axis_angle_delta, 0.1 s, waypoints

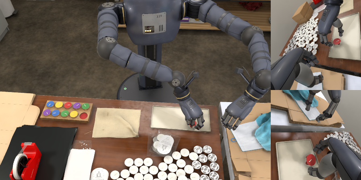R 618 99 38, 0 0 -100, 84 54 0, 48, tips 14 15 125, 23 78 125, 6 79 125, -10 41 65, -22 39 59. L 669 241 94, 0 0 -100, -47 88 0, 36, tips 15 -21 125, 21 -72 125, 4 -72 125, -12 -73 122, -28 -75 109. Base. Camera 1263 -165 1032, -66 2 -76, 10 99 -5

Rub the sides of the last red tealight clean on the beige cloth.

right position: 0.0 -0.1 -0.7; rotation: 0.94 0.35 -0.03 0.2; gripper: 4.2; thumb: 0.1 0.5 0.0; index: 0.0 -0.5 0.0; middle: 0.0 -0.5 0.0; ring: 0.0 0.0 0.0; little: 0.0 0.0 0.0
left position: 0.0 0.0 0.0; rotation: -0.71 -0.67 -0.24 0.3; gripper: 3.5; thumb: 0.0 -0.2 0.0; index: 0.0 0.0 0.0; middle: 0.0 0.1 0.0; ring: 0.0 0.5 0.0; little: 0.0 0.5 0.0
base: 0.0 0.0 0.0
